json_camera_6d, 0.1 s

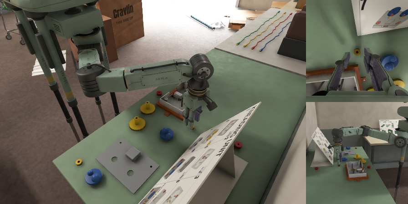R 162 73 781, 3 75 66, -79 42 -44, 40. Base. Camera 622, -3 -75 -66
{"arm": {"position": [0.162, 0.073, 0.781], "rotation": [0.611, 0.505, -0.610, -0.791, 0.422, -0.443], "gripper": 0.040}, "base": [0.000, 0.000, 0.000]}

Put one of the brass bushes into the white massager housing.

{"arm": {"position": [0.162, 0.076, 0.784], "rotation": [0.611, 0.509, -0.606, -0.791, 0.426, -0.439], "gripper": 0.036}, "base": [0.000, 0.000, 0.000]}
